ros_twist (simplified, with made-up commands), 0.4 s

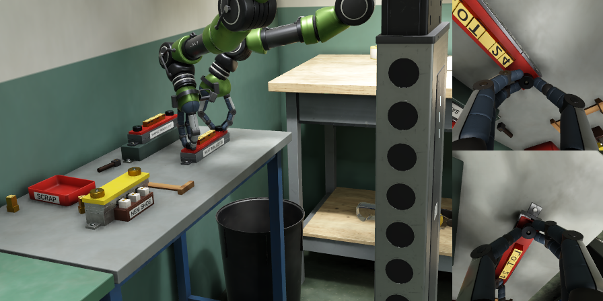R 452 -126 52, -1 0 -100, -85 -53 1, 17, tips 0 -17 145, 12 16 146, -12 16 146. L 447 50 51, 0 0 -100, -73 69 0, 16, tips 0 17 144, 12 -15 146, -12 -17 146. Base. Camera -350 1433 519, 43 -85 -30, -90 -43 -6

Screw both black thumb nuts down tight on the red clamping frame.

right_twist: {linear: {x: -0.002, y: 0.002, z: 0.001}, angular: {x: 0.03, y: -0.01, z: 1.76}}
right_gripper: {position: 0.023}
right_thumb: {thumb_x: 0.000, thumb_y: -0.023, thumb_z: 0.004}
right_index: {index_x: 0.000, index_y: 0.016, index_z: 0.003}
right_middle: {middle_x: 0.000, middle_y: 0.020, middle_z: 0.004}
left_twist: {linear: {x: -0.001, y: -0.002, z: 0.001}, angular: {x: 0.01, y: 0.01, z: 1.67}}
left_gripper: {position: 0.023}
left_thumb: {thumb_x: 0.000, thumb_y: 0.021, thumb_z: 0.004}
left_index: {index_x: 0.000, index_y: -0.016, index_z: 0.003}
left_middle: {middle_x: 0.000, middle_y: -0.018, middle_z: 0.004}
cmd_vel: {linear: {x: 0.000, y: 0.000}, angular: {z: 0.000}}
